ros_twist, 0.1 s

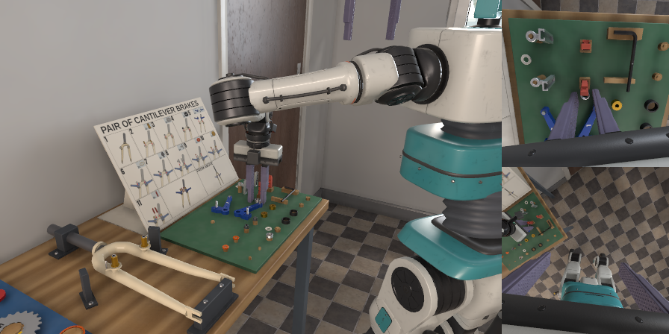R 365 73 469, 0 0 -100, 0 -100 0, 128. L 368 393 21, 0 0 -100, -64 -77 0, 27. Base. Camera -550 754 513, 87 -32 -37, -34 -94 1

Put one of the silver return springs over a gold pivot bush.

right_twist: {linear: {x: 0.000, y: 0.000, z: 0.000}, angular: {x: 0.00, y: 0.00, z: 0.00}}
right_gripper: {position: 0.128}
left_twist: {linear: {x: 0.000, y: 0.000, z: 0.000}, angular: {x: 0.00, y: 0.00, z: 0.00}}
left_gripper: {position: 0.000}
cmd_vel: {linear: {x: 0.000, y: 0.000}, angular: {z: 0.00}}
